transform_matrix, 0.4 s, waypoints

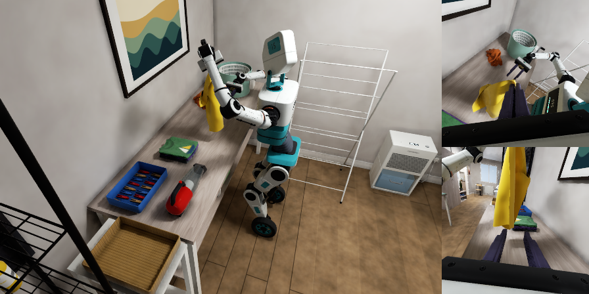R 423 -69 212, 18 96 -23, 98 -18 0, 43. L 395 156 509, 10 -74 -67, -76 -49 43, 3. Base. Camera -154 1512 1111, 28 -73 -62, -93 -36 0
right matrix: 0.043 0.983 0.178 0.423 0.222 -0.183 0.958 -0.069 0.974 -0.002 -0.226 0.212; gripper: 0.043
left matrix: 0.642 -0.761 0.095 0.395 -0.469 -0.488 -0.736 0.156 0.606 0.428 -0.670 0.509; gripper: 0.003
base: 0.000 0.000 0.000

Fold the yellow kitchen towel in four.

right matrix: 0.077 0.949 0.304 0.415 0.223 -0.314 0.923 -0.024 0.972 -0.003 -0.236 0.202; gripper: 0.049
left matrix: 0.641 -0.761 0.096 0.395 -0.469 -0.488 -0.737 0.156 0.608 0.427 -0.669 0.509; gripper: 0.001
